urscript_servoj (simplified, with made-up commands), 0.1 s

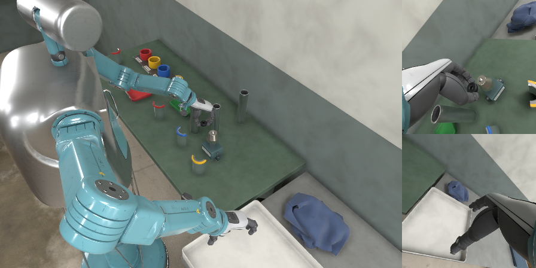R joints -1 117 -38 125 35 -17 78, 346 -450 1135, 0 0 -100, 100 0 0, 96, tips 15 -12 123, 21 106 124, 4 106 125. L joints 33 21 -50 102 10 -82 50, 479 99 1034, 1 0 -100, -100 3 -1, 23, tips 15 -27 124, 24 -65 125, 7 -65 125. Torso joints 510. Base. Camera 102 -810 1974, 26 65 -72, 93 -35 2
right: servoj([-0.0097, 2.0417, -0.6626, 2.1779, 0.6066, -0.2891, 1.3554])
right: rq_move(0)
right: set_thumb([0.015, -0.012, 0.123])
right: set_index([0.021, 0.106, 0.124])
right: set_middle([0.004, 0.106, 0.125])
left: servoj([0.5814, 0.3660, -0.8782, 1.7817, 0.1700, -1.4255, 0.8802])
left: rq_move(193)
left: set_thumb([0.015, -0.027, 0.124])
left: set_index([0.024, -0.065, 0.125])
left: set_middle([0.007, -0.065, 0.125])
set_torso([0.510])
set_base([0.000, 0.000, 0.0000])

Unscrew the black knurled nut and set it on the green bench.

right: servoj([-0.0101, 2.0426, -0.6618, 2.1782, 0.6073, -0.2894, 1.3555])
left: servoj([0.4989, 0.4853, -0.8688, 1.9739, 0.1731, -1.4884, 0.9291])
left: rq_move(234)
left: set_thumb([0.016, -0.038, 0.122])
left: set_index([0.023, -0.060, 0.124])
left: set_middle([0.006, -0.058, 0.123])
set_base([0.000, 0.000, 0.0003])
